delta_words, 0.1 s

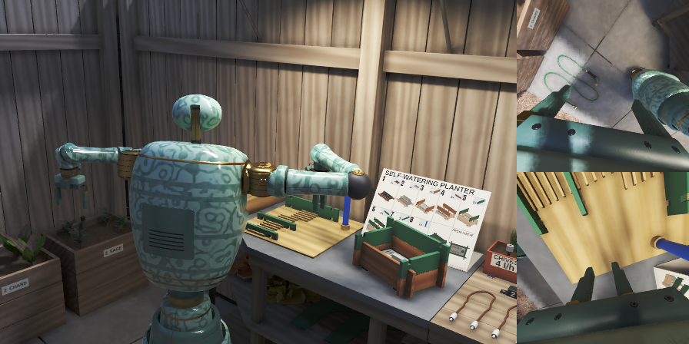R 258 672 1761, 1 100 -1, 75 0 67, 32. L -736 713 1828, 0 100 0, 96 0 -27, 110. Base. Camera 813, 1 29 96, 100 -3 0

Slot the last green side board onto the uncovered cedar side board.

R left 10 down 9 away 55 ccw 2 L right 0
